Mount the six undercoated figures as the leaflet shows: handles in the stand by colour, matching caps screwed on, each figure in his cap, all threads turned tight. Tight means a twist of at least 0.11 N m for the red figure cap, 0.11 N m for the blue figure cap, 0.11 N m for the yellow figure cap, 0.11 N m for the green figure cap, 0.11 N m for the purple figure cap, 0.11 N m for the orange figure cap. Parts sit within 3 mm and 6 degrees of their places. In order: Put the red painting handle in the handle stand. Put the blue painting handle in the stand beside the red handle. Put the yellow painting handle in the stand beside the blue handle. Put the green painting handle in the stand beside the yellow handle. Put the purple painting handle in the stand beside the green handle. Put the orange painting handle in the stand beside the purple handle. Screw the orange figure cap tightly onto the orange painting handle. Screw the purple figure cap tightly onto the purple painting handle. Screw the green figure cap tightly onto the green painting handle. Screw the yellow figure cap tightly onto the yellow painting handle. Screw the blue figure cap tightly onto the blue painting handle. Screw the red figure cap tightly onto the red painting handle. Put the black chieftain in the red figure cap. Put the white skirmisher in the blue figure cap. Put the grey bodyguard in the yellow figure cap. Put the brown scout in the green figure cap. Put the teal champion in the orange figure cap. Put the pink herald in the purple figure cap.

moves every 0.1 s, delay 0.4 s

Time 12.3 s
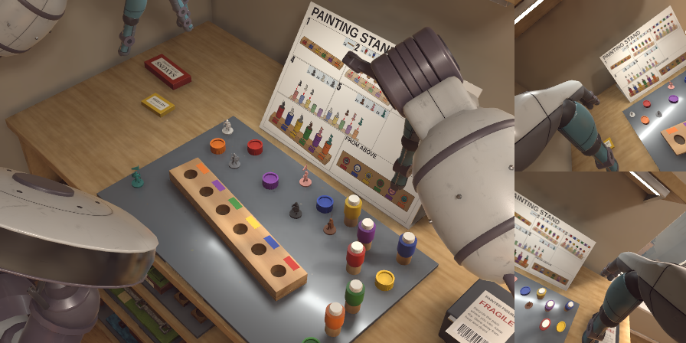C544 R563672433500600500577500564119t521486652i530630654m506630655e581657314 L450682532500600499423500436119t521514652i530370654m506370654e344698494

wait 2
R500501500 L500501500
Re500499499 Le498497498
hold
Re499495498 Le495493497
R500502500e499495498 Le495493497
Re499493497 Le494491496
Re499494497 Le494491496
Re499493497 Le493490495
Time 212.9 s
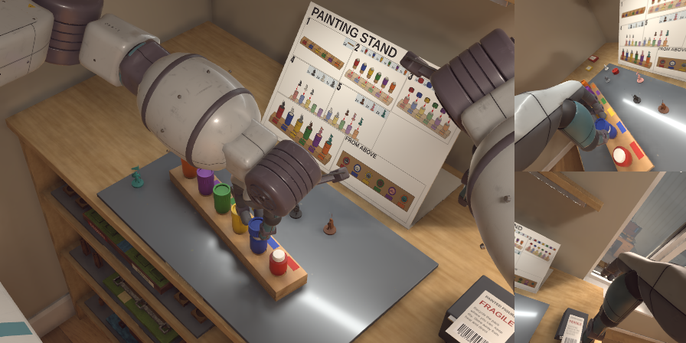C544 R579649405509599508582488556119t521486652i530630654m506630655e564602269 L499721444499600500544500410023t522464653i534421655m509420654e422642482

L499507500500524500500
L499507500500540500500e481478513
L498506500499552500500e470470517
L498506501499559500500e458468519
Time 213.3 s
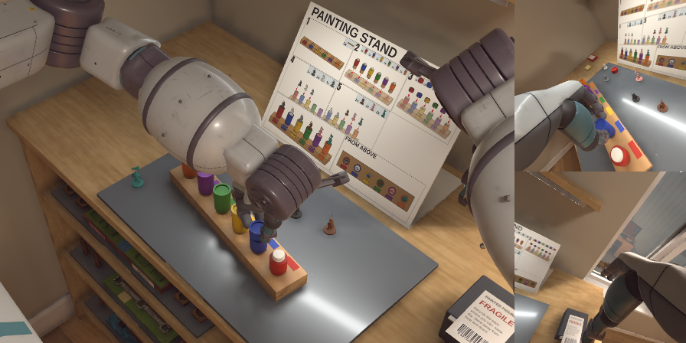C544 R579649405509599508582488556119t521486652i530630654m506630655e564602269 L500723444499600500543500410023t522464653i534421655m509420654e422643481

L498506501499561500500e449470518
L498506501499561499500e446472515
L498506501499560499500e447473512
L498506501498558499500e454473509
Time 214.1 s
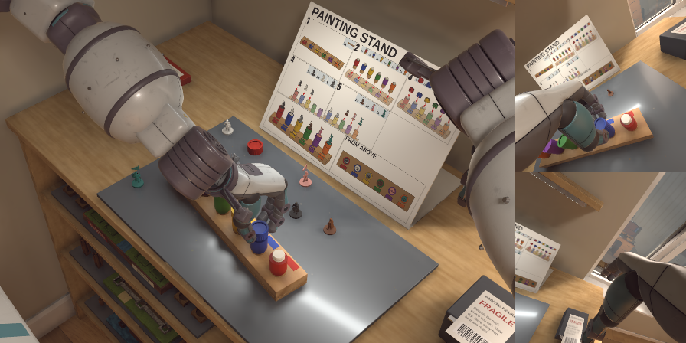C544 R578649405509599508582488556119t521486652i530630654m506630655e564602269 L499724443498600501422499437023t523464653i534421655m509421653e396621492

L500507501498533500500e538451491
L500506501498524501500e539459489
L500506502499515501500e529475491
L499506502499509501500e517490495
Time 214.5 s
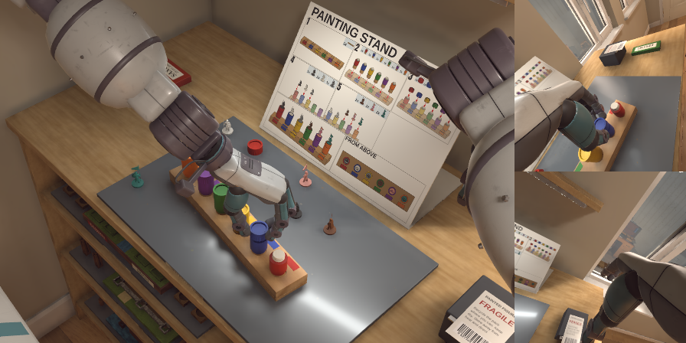C544 R578649405509599508582488556119t521486652i530630654m506630655e564602269 L499724444499600501400499504022t523464653i534421655m509421653e391606493

L499506501499507501500e509498498
L500507501500507500500e500508501
L500506501500509500500
L499506500500511501500
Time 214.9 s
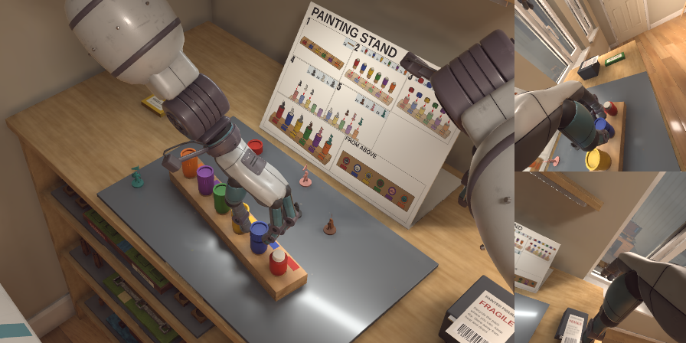C544 R579649405509599508582488556119t521486652i530630654m506630655e564602269 L499724444500600500408500539022t523464653i534421655m509421653e403590490

L499507500499515501500
L499506501500521500500
L499507501499527500500e486548504
L499507500499535500500e501541500
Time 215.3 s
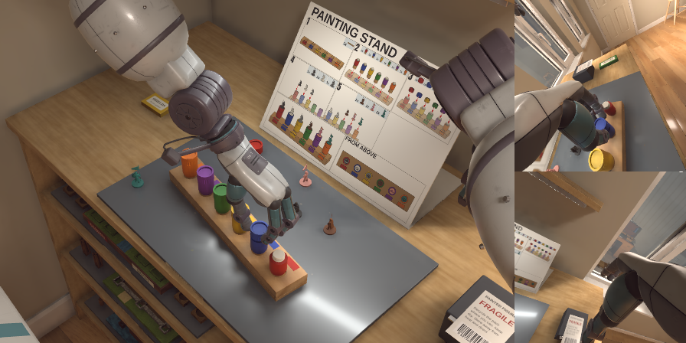C544 R579649405509599509582488556119t521486652i530630654m506630655e564602269 L499724444500600500412500548022t523464653i534421655m509421653e401592490

L500507500499542501500e517535497
L501507500500551501500e534529494
L501507500500558501500e550521490
L501507500500561501500e559513487
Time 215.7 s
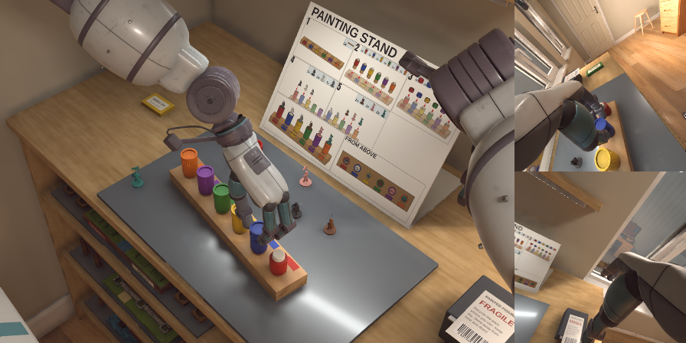C544 R578649405509599508582488556119t521486652i530630654m506630655e564602269 L499724444500600500429500570022t523464653i534421655m509421653e392609493

L501507500500562501500e562507483
L501507499500562502500e562503480
L501507499501559502500e556499479
L500507499501551502500e546497482
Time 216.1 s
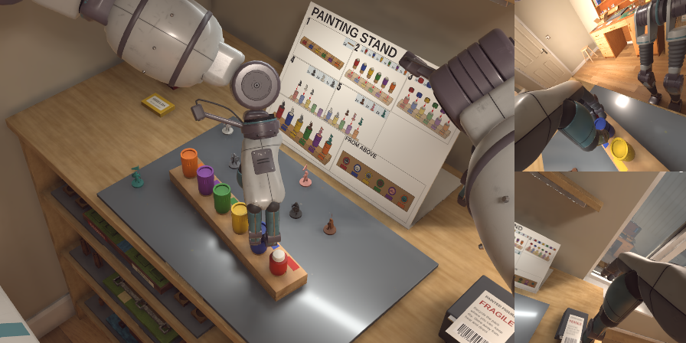C544 R579649405509599508582488556119t521486652i530630654m506630655e564602269 L499724444501600500489500599022t523464653i534421655m509421653e403620491

L500507500501541501500e534496485
L500507500501529501500
L500506500501519501500
L499507500501509501500
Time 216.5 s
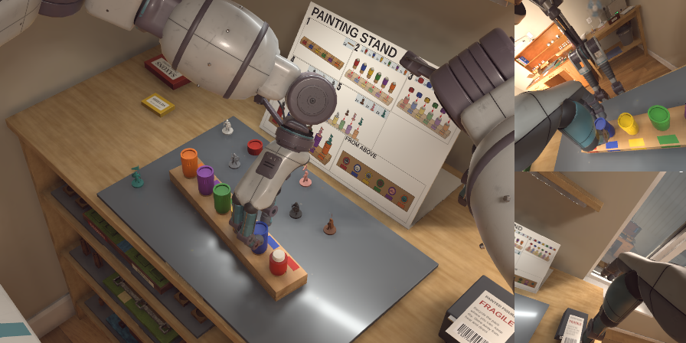C544 R579649405509599508582488556119t521486652i530630654m506630655e564602269 L500724444501600498567500574022t523464653i534421655m509421653e425621484

hold
hold
L500503500t501474491i498514496m500512496
L500500500t500488497i499506498m500505498
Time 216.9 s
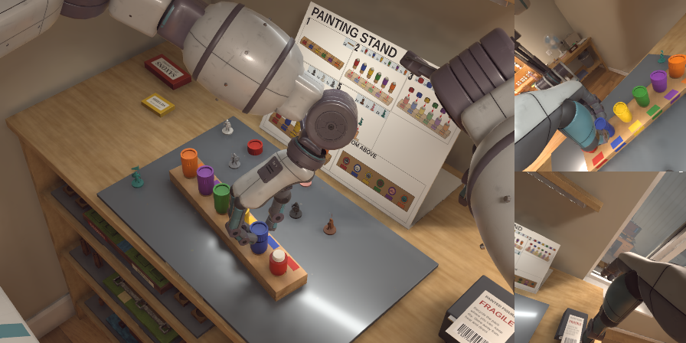C544 R579649405509599508582488556119t521486652i530630654m506630655e564602269 L500724444500600499592501539022t523464653i534421655m509421653e434619480

Lt500501500i499500500m500501500
Li500499500m500499500
hold
L499501500500498500500t500499500i500499500m500499500
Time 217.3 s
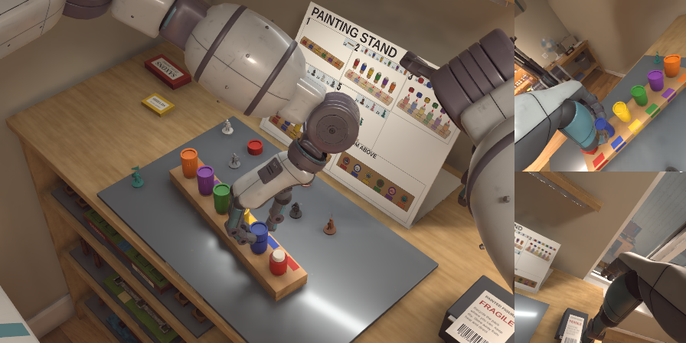C544 R579649405509599508582488556119t521486652i530630654m506630655e564602269 L500724444500600499593501536022t523464653i534421655m509421653e435619480

L499498500500489500500t500501500i499498500m500498500
L500495500500478500500t500504500i499494500m500494500e486500507
L500494501500463500500t499505499i499494499m500493500e475501512
L499495501500451500500t498503500i500496500m500496501e463502516
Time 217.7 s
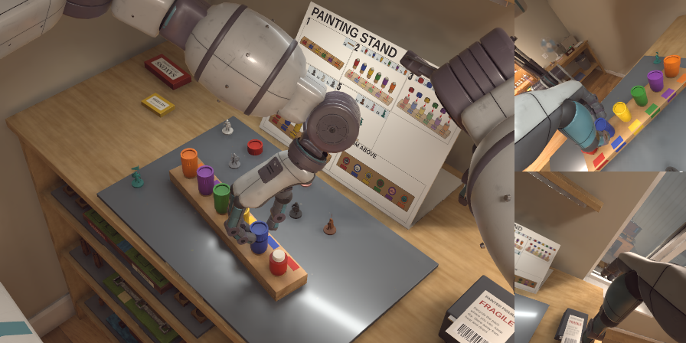C544 R579649405509599508582488556119t521486652i530630654m506630655e564602269 L500724444500600499593501536027t523466653i534419655m509420653e434619480

L498497501499444500500i500499500e452504518
L499499501499441499500
L499500500499440499500e441500517
L498501500499441499500
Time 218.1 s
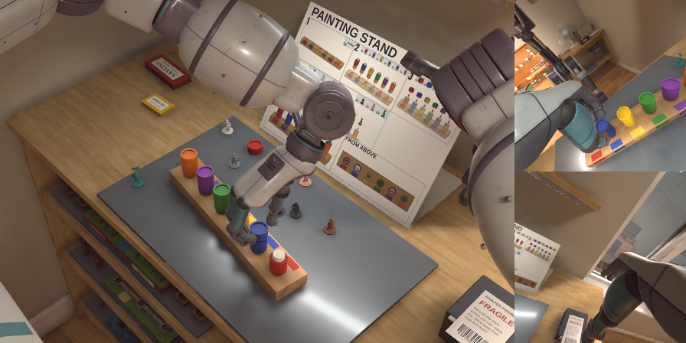C544 R579649405509599508582488556119t521486652i530630654m506630655e564602269 L500722444500600500579500561035t523470653i533414655m509414653e429619483

L499499500499443499500e446489511
L499500499499447498500e455482508
L500499499499454498500
L499500498499461498500e482472502
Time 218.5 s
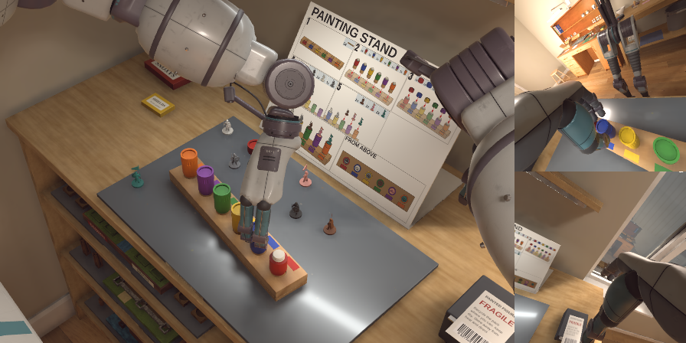C544 R579649405509599508582488556119t521486652i530630654m506630655e564602269 L499722444499600501510499599038t522471653i533413655m509413654e409619490

L500499499500468498500e491473500
L500499500500474499500e498475499
L498502499500479499500e502481499
L499500499500482499500e498490500
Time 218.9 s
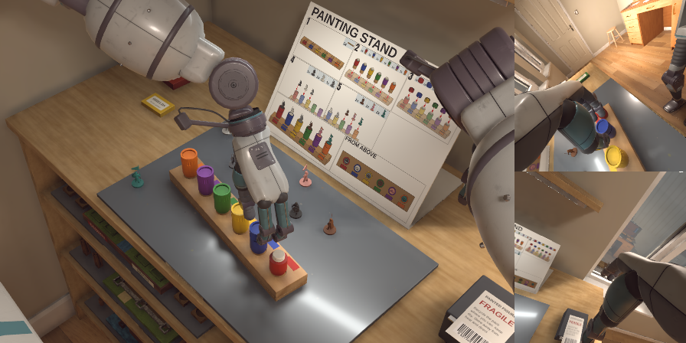C544 R579649405509599508582488556119t521486652i530630654m506630655e564602269 L499722444498600500441498580038t522471653i533413655m509413654e393612493

L500499498500482499500e486511502
L500500499500480500500e474533503
L499501500500477500500
L500500501501472500500
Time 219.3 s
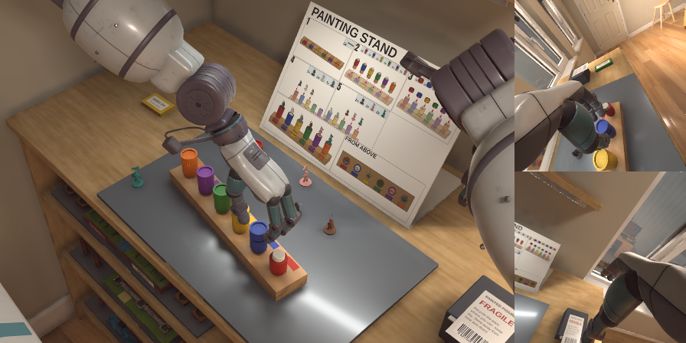C544 R579649405509599508582488556119t521486652i530630654m506630655e564602269 L499722444498600500414499551038t522471653i533413655m509413654e392602493

L499501500501468500500
L500501500501462499500
L501499500501457499500e501535496
L501500499501451499500
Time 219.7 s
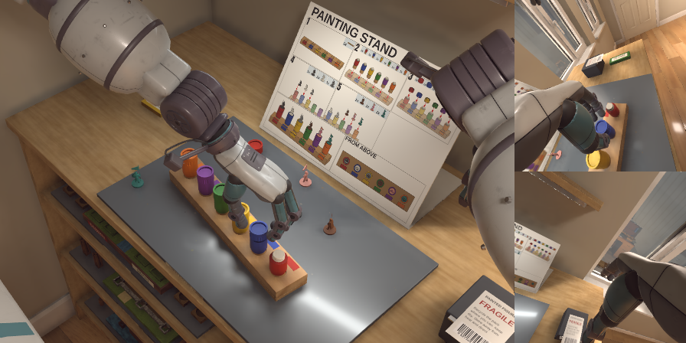C544 R579649405509599508582488556119t521486652i530630654m506630655e564602269 L499722444498600499403499526038t521471653i533413655m509413654e384611494

L501500499501445500500e536531494
L500502499501442501500
L501501499502441501500e557532487
L501502498502442502500e561526484
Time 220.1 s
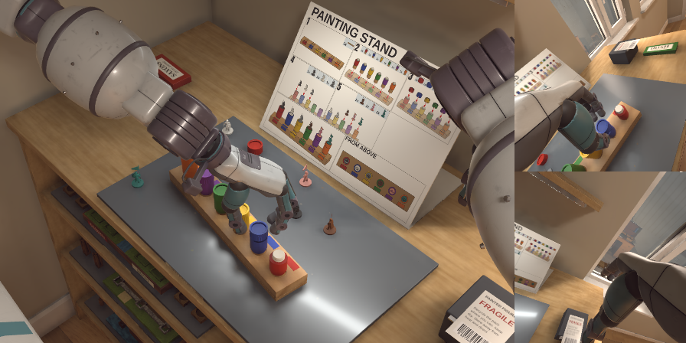C544 R579649405509599508582488556119t521486652i530630654m506630655e564602269 L499722444499600499403498475038t521471653i533413655m509413654e379627493

L500503498502444503500e559524481
L500504498502450503500e552515483
L500505498501458503500e546499488
L500503499501470503500e538486493
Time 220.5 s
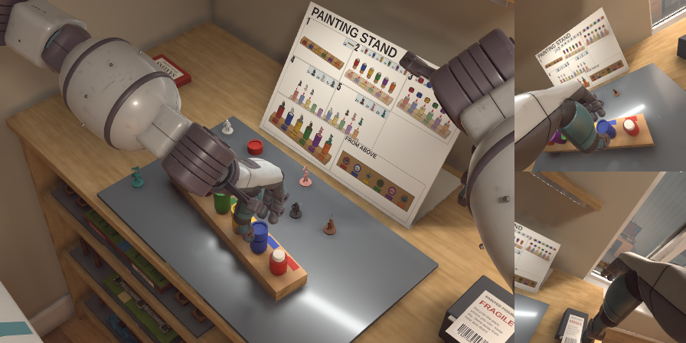C544 R579649405509599508582488556119t521486652i530630654m506630655e564602269 L499721444501600497449498414038t521471653i533413655m509413654e395639489

L499503499501480503500e527484496
L499501499500489502500
Le508494499
hold
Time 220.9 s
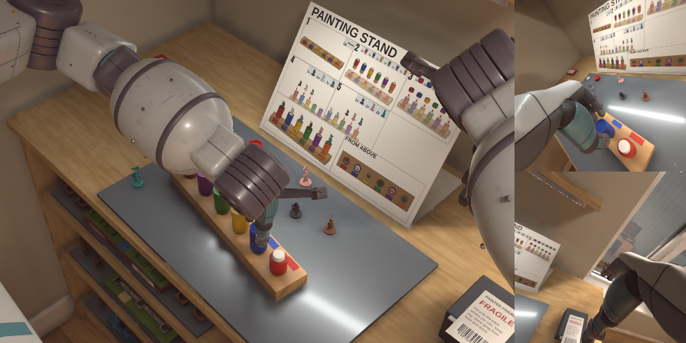C544 R579649405509599508582488556119t521486652i530630654m506630655e564602269 L500723443501600499517498402038t521471653i533413655m509413654e414645483

hold
hold
hold
Lt500496500i500503500m500503500
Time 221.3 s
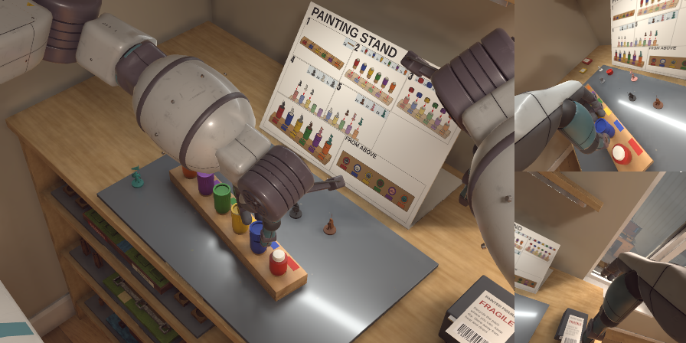C544 R579649405509599508582488556119t521486652i530630654m506630655e564602269 L500723443500600499536499407038t521471653i533413655m509413654e421641482

Lt500493500i500507500m500507500
Lt500490500i500510500m500510500
Lt500498500i500501500m500501500
Lt501488497i499504498m500503498
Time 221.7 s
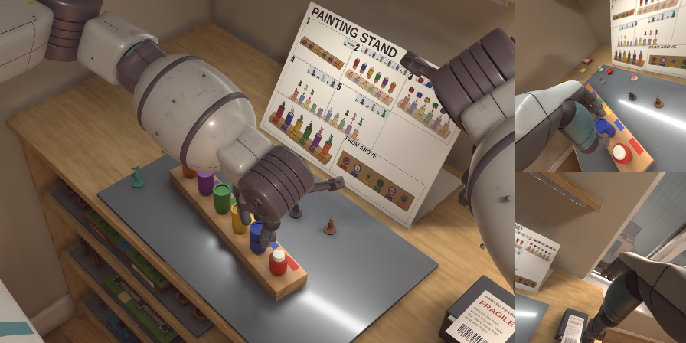C544 R579649405509599508582488556119t521486652i530630654m506630655e564602269 L499723443499600499536500407038t521471653i533413655m509413654e421640482

Lt502477492i499510496m500508495
Lt503472490i498514495m500513494
Lt503475491i498514496
L500502500500506500500t502474491i498516495m499513495
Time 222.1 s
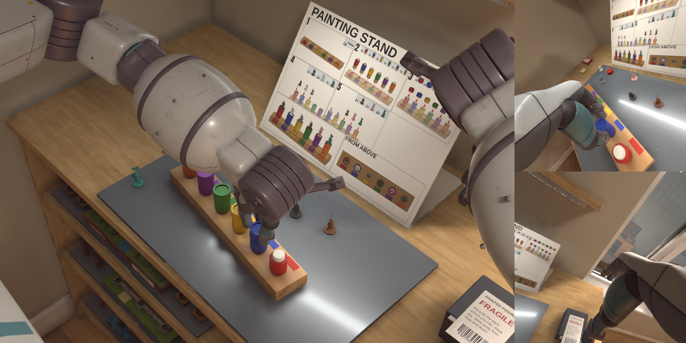C544 R579649405509599508582488556119t521486652i530630654m506630655e564602269 L499723443499600499536500407027t521466654i534419655m509419655e421640482

L500505500500517500500
L500506500500531500500i498516496e485484509
L499506501500546500500e473474514
L499506501499556500500e461470518
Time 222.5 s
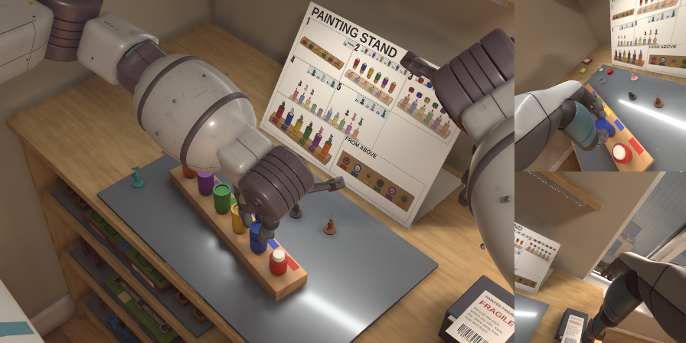C544 R579649405509599508582488556119t521486652i530630654m506630655e564602269 L499723443499600499536500407023t522462652i534418654m509420653e421640482

L498506501499560500500e450470518
L498506501499561499500e445472516
L498505501499561499500e445472513
L498506501498559499500e452473509
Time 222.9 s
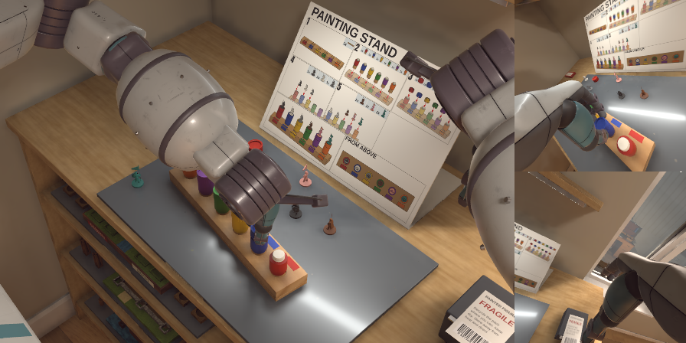C544 R579649405509599508582488556119t521486652i530630654m506630655e564602269 L500724443499600500497500400022t521462652i535419654m508420653e416634486

L499505501498556499500e465470506
L500506501497553499500e485463502
L500506501497548500500e509454499
L500506501498543500500e531444493
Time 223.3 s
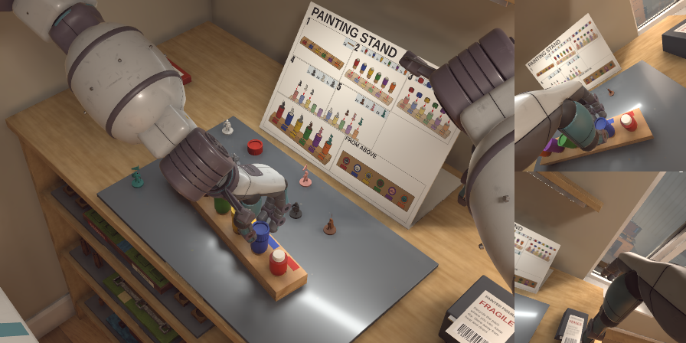C544 R579649405509599508582488556119t521486652i530630654m506630655e564602269 L499724443498600501424499436022t521462652i535420654m508420653e398621492

L500506501498533500500e540449489
L500503502499524500500e535462489
L499504501499515501500t504473491m501512496e524480493
L499504501499510501500e514492496
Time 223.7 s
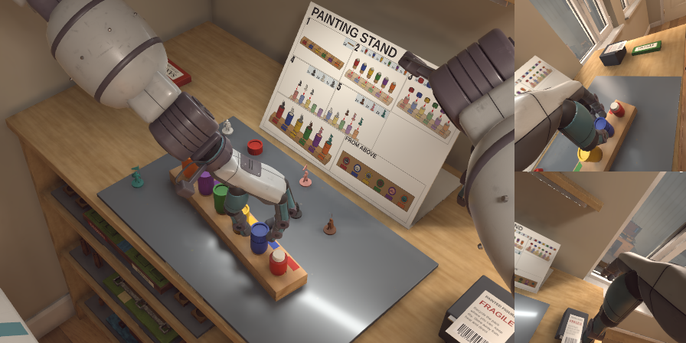C544 R578649405509599508582488556119t521486652i530630654m506630655e564602269 L499724444499600501400499504022t521462652i535420654m508420653e391605493

L500503502499508501500e506500498
L501504501500508500500e497510502
L501504499500509500500e486523506
L500504499500511501500e476536509
